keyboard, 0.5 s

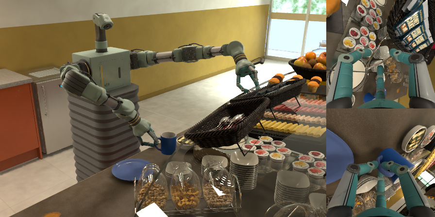R -46 719 1438, 58 81 13, 79 -59 17, 5, tips 0 -14 145, 7 5 146, -7 5 146. L 416 437 1439, 24 63 -74, 19 -78 -60, 48, tips 0 32 147, 27 -17 146, -27 -17 146. Camera 827, 0 35 94, 100 1 0

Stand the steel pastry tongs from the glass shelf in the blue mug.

R> z11 L> a1 f3 w2 x11 thumb 0 -9 0 index -7 5 0 middle 5 5 -1
